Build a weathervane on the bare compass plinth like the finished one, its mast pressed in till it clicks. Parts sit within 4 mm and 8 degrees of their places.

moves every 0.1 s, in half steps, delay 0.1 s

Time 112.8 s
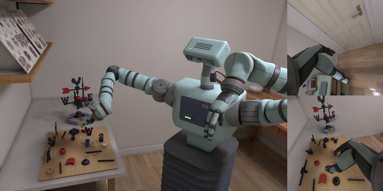C520 R420648517428569497518524595029t513511605i513568605m505536562e453585561 L549577390500600500562500578081t513510603i518411604m503410605e633556394

R503598468515500492500
R504600475516502490500e485570432
R503596481516504490500
R502582487514504494500
R503566495512504495500
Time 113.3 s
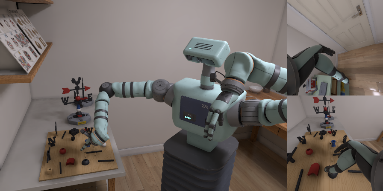C520 R420677509435575509521507598036t513506605i513573605m505536562e447605542 L549577390500600500562500578081t513510603i518411604m503410605e633556394

R504548497507504495500
R503536499504502496500
R502518501503500499500
hold
hold
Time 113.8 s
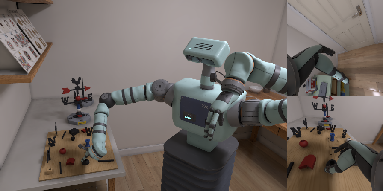C520 R421690508438576516524498597036t513506605i513573605m505536562e448615534 L549577390500600500562500578081t513510603i518411604m503410605e633556394

R502496501
hold
hold
hold
R499496502
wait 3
R504508500
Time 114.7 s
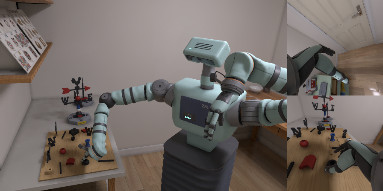C520 R420690508438577516523499597036t513506605i513573605m505536562e448615535 L549577390500600500562500578081t513510603i518411604m503410605e633556394

R506520501
R504524500
R503524499
R502522501
R502520501
